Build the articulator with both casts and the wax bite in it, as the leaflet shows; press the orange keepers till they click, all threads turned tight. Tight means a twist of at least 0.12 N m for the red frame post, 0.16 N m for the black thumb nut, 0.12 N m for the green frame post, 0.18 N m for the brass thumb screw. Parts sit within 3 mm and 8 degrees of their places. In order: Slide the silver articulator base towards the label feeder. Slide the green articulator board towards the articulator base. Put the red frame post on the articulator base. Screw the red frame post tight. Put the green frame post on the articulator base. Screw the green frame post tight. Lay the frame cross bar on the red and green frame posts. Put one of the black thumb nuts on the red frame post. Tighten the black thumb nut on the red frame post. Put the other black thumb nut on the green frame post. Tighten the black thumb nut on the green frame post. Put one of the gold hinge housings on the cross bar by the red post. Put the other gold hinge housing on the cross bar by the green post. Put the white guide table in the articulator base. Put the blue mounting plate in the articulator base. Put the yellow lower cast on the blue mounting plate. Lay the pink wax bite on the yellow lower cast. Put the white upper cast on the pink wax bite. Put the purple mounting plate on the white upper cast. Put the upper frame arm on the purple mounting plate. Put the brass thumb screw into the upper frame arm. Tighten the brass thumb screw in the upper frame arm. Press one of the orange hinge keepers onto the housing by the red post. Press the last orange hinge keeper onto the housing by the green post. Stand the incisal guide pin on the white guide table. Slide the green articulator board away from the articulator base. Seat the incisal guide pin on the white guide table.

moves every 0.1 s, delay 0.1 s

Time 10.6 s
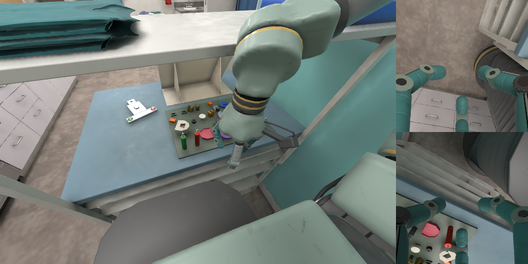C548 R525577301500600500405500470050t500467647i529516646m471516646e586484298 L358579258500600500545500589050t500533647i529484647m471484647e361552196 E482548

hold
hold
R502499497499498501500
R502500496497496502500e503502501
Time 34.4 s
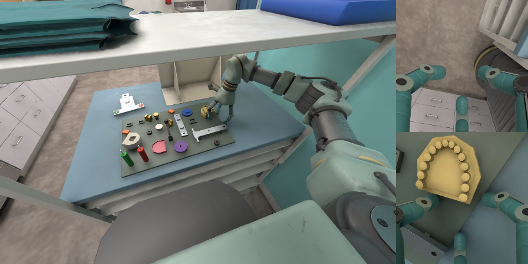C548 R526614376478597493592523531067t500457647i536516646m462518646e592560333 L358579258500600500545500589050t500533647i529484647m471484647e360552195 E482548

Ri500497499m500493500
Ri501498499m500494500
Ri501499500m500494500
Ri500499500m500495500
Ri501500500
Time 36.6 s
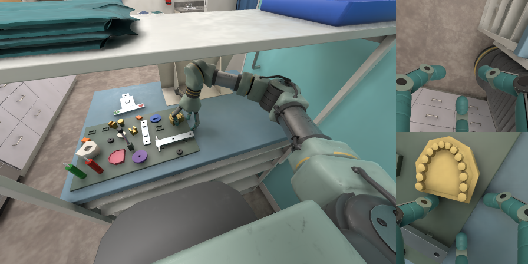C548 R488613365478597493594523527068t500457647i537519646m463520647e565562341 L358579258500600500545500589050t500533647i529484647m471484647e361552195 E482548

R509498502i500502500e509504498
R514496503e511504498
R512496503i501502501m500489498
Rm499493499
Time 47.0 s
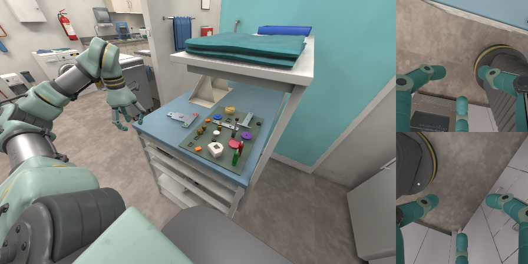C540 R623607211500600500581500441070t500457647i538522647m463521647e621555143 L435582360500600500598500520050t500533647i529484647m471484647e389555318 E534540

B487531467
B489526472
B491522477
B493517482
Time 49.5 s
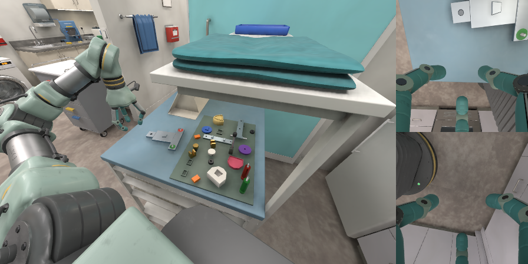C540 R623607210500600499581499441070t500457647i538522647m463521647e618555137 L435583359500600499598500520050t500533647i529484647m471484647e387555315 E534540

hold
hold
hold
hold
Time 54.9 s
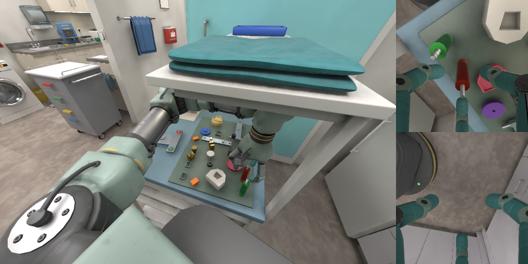C540 R622607211500600500581500441070t500457647i538522647m463521647e616555141 L544601318500600500405500531054t500535647i531483647m469483647e483551352 E534540

hold
L498507501t500492500i492504500m508504500
L499515502t500488500i489506500m511506500
L499520502t500494500i495503500m505503500
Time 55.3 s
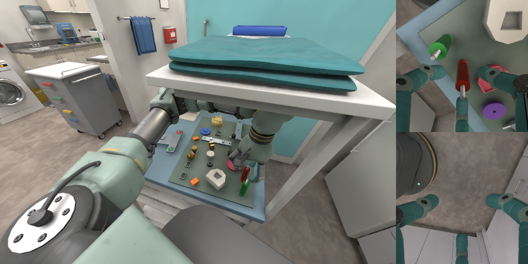C540 R622607211500600500581500441070t500457647i538522647m463521647e616555141 L544602318500600500405500531046t500530647i527484647m473484647e483552352 E534540

L499519501t500495499i494504498m506504498
L498512500t500497500i497502500m503502500
Lt500495499i494503498m506503498
Lt500492497i489506496m511506496
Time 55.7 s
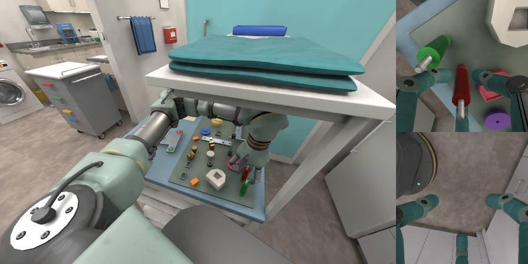C540 R622607210500600500581500441070t500457647i538522647m463521647e616555141 L544608318500600500405500531030t500523646i520489646m480489646e483556352 E534540

Lt500499500i499501500m501501500
L499499500t500497499i496502499m504502499
L499500500t500493497i492504496m508504496
Lt500489495i487507493m513507493
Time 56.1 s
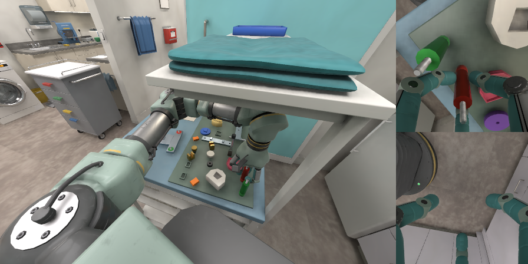C540 R622607210500600500581500441070t500457647i538522647m463521647e616555141 L544608318500600500405500531018t500518645i515492645m486492644e483557352 E534540

Lt500493498i491505496m509505496
hold
Lt500493498i491505496
Lt500493497i490506495m509505495
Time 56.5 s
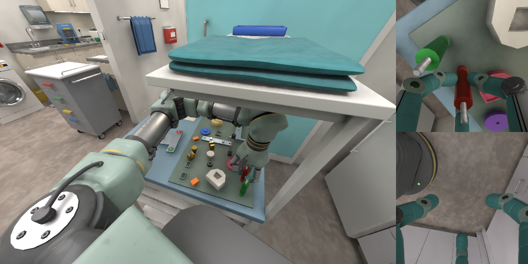C540 R622607210500600500581500441070t500457647i538522647m463521647e616555141 L544609318500600500405500531015t500516645i513492644m487493644e483557352 E534540

hold
Li490506494m510506494
Lt500492496
hold
Li489507494
L499495500
L499487500
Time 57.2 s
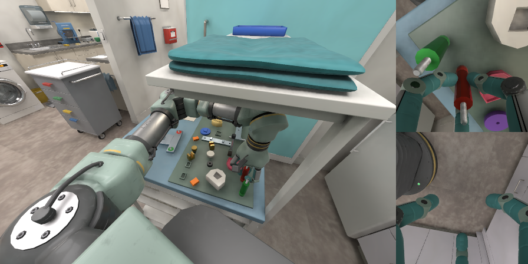C540 R622607211500600500581500441070t500457647i538522647m463521647e616555141 L544609318500600500405500531014t500516645i513492644m487493644e483557352 E534540

L494479503496498503500
L486474507487495508500
L471474516477489514500
L454477526470484518500
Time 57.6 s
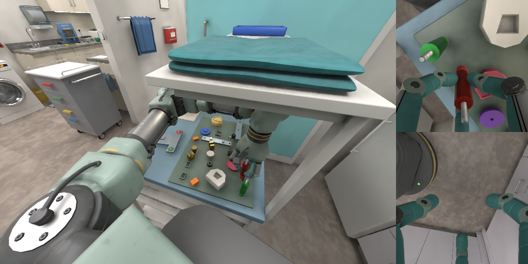C540 R622607211500600500581500441070t500457647i538522647m463521647e616555141 L542603320495600492404497528014t500516645i513492644m487493644e482554352 E534540

L440482535470480521500
L430488541474479521500
L427492544481478518500
L426495546490478515500
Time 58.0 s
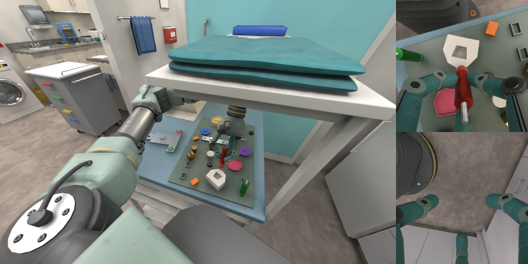C540 R622607210500600500581500441070t500457647i538522647m463521647e616555141 L522597330479588458402481510014t500516645i513492644m487493644e467552354 E534540

L428496549499479512500
L429498551507479510500
L431499554513479506500
L434501557519478503500
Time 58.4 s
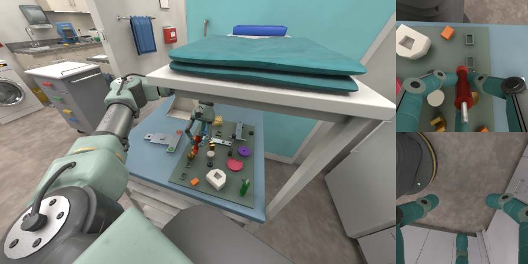C540 R622607210500600500581500441070t500457647i538522647m463521647e616555140 L499596347479584451406468486014t500516645i513492644m487493644e446548354 E534540

L439501561524478500500
L445501566529477498500
L458501568531477496500
L476500567531479494500
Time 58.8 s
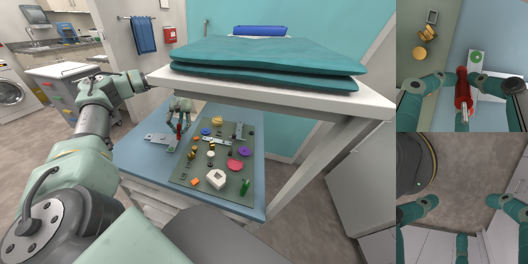C540 R622607210500600500581500441070t500457647i538522647m463521647e617555141 L479597368490595471414477454014t500516645i513492644m487493644e427546348 E534540

L492504555526483495500
L503511536519488496500
L506514517
L504510506505497498500
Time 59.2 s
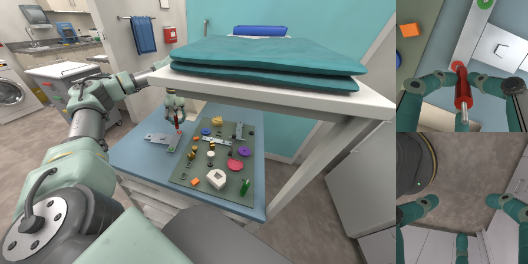C540 R622607210500600500581500441070t500457647i538522647m463521647e617555141 L476600386499600497424497435014t500516645i513493644m487493644e421549346 E534540

L502504501502499499500
L500500499
hold
hold
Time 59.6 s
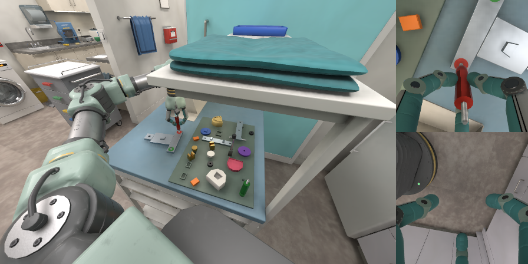C540 R622607210500600500581500441070t500457647i538522647m463521647e617555141 L477602387500600499425500434014t500516645i513493644m487493644e420551346 E534540

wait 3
L500498499
hold
hold
L500500499
L500502498
L500504498
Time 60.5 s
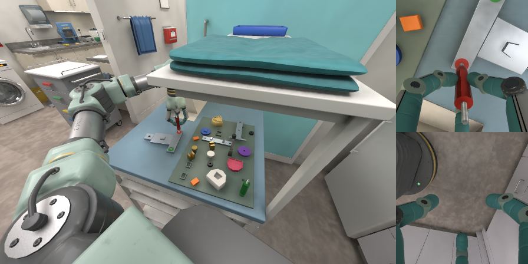C540 R622607210500600500581500441070t500457647i538522647m463521647e617555141 L477602387500600500425500434014t500516645i513493644m487493644e420551346 E534540

L499505498
L499505498
L499505499
L499505499
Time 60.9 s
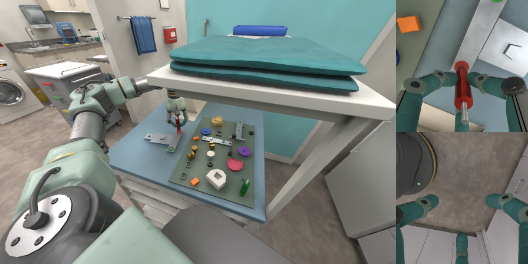C540 R622607210500600500581500441070t500457647i538522647m463521647e617555141 L477604387500600500425500434014t500516645i513493644m487493644e420552346 E534540

L499505499
L500505499
L500504499
hold
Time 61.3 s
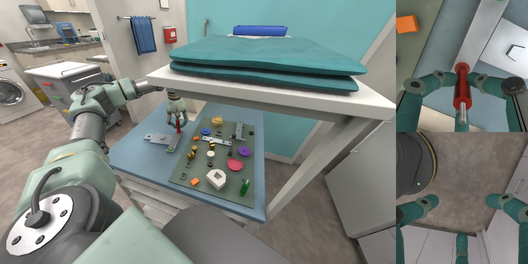C540 R622607210500600500581500441070t500457647i538522647m463521647e617555141 L477606387500600500425500434014t500516644i513492644m487493644e420553346 E534540

L499498499
hold
hold
hold
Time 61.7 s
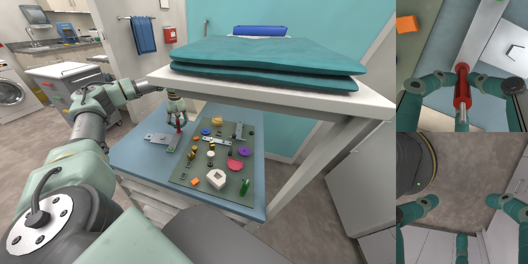C540 R622607210500600500581500441070t500457647i538522647m463521647e617555141 L477606387500600499425499434014t500516644i513492644m487492644e420553346 E534540

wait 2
L499499499500523500500
L499499499500545500500
L499499499501563500500
L499499499501568500500i489507494m510505495
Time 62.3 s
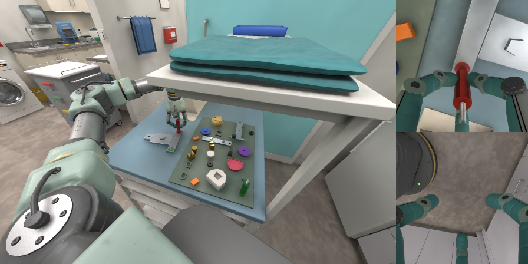C540 R622607210500600500581500441070t500457647i538522647m463521647e617555141 L477606387500600499413500450014t500516644i513492644m487493644e420553346 E534540

L499499499500570500500
L499499499500570500500
L499499499500570500500
L499499499500570500500
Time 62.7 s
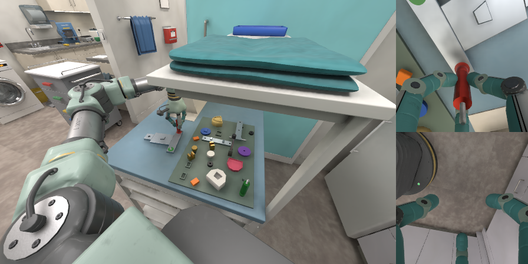C540 R622607210500600500581500441070t500457647i538522647m463521647e617555141 L477606387500600500404500527014t500516644i512492644m487492644e420551346 E534540

L499499499500570500500
L500499500500570500500
L500499500500570500500
L500499500500571500500e501491499
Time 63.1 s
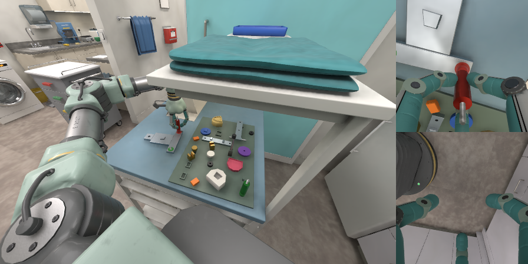C540 R622607210500600500581500441070t500457647i538522647m463521647e617555141 L477606387500600500453500588014t500516644i512492644m487492644e420549345 E534540

L500499499500571500500
L500499499500571500500
L500499499500570500500
L500499499500570500500
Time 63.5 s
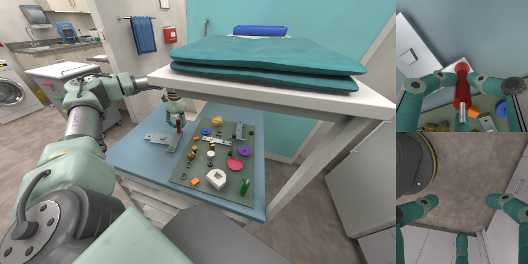C540 R622607211500600500581500441070t500457647i538522647m463521647e617555141 L477606387500600500532500595014t500516644i513492644m487492644e420546345 E534540

L500499499500570500500
L500499499500570500500
L500499499500570500500
L500499499500570499500
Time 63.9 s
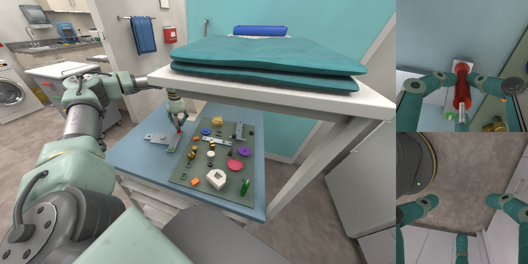C540 R622607210500600500581500441070t500457647i538522647m463521647e617555141 L477606387500600500591500542014t500516644i513492644m487492644e420544345 E534540

L500499499500571499500
L500499499500571500500
L500499499500570500500e503492500
L500499499500570500500i489508493m511504495
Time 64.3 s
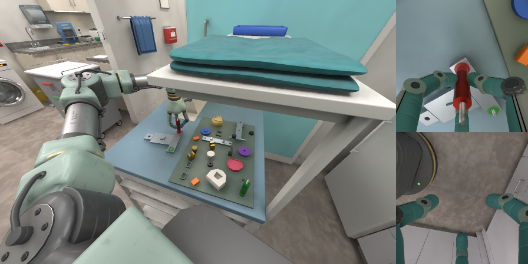C540 R622607210500600500581500441070t500457647i538522647m463521647e617555141 L477606387500600500593500463014t500516644i512492644m487492644e420543345 E534540

L500499499500570500500
L500500499500570500500t500494497i492506495m508503496
L500500499500570500500t500498499i497502499m503502499
L500500499500567500500t500501500i501500500m499500500
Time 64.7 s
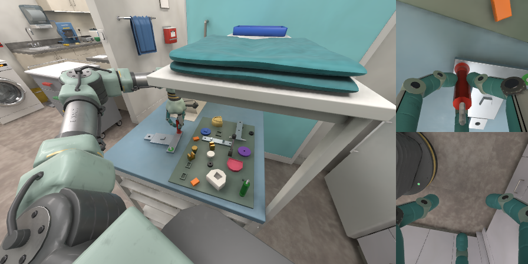C540 R622607210500600500581500441070t500457647i538522647m463521647e617555141 L477606387500600500538500407014t500516644i512492644m487492644e421540345 E534540

L499500499500548500500t500502500i502499500m499499500
L499500499500526500500
hold
hold
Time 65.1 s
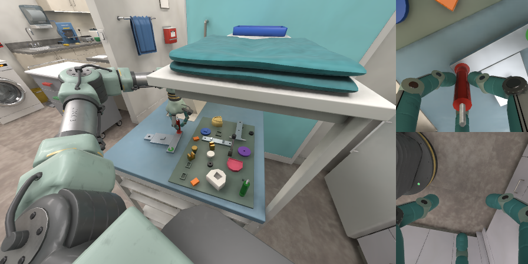C540 R622607210500600500581500441070t500457647i538522647m463521647e617555141 L477606387500600500478500403019t500518644i514490645m485491645e421540345 E534540

hold
hold
L499498499500478500500
L499498499500455500500
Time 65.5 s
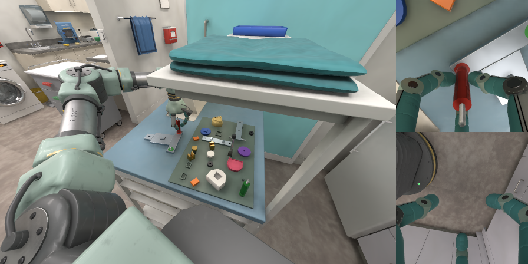C540 R622607210500600500581500441070t500457647i538522647m463521647e617555141 L477606387500600500477500403019t500518644i514490645m485491645e421540345 E534540

L499498499500437500500
L500499499500431500500
L499499499500430500500e501503501
L499499499500429500500
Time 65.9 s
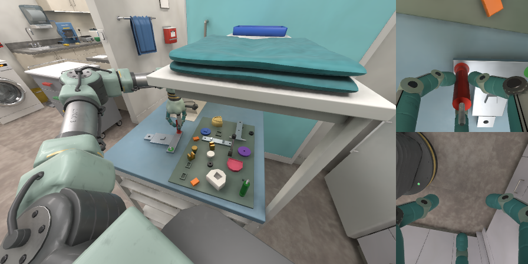C540 R622607210500600500581500441070t500457647i538522647m463521647e617555141 L477606387500600499544500410019t500518644i515490645m485491645e421541345 E534540

L499498499501429500500
L500498499501429500500
L500498499500430500500
L500499500500430499500
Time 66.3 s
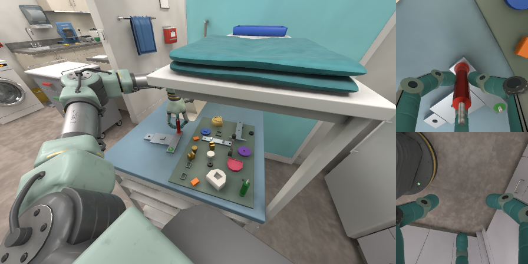C540 R622607210500600500581500441070t500457647i538522647m463521647e617555141 L477606387500600500595500470019t500518644i515490645m485491645e420542345 E534540

L499499500500430499500
L499499499500430500500
L499499499500430500500
L500499499500429500500m500501500
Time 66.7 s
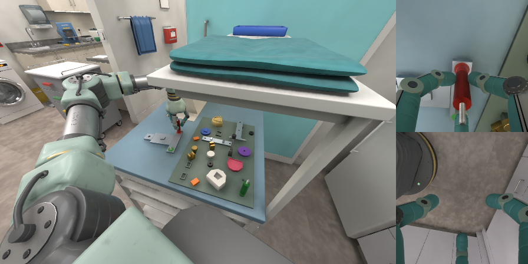C540 R622607210500600500581500441070t500457647i538522647m463521647e617555141 L477606387500600500587500549019t500518644i515490645m485491645e420545345 E534540

L499499499500429500500e501503501
L500498499500429500500
L499498499500430500500
L500498499500430500500
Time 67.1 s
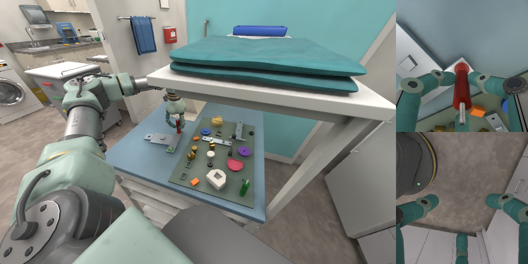C540 R622607210500600500581500441070t500457647i538522647m463521647e617555141 L477606387500600500524500597019t500518644i515490645m485491645e420546345 E534540

L499499499500430500500
L500499499500429500500
L499499499500429500500
L499499499500429500500
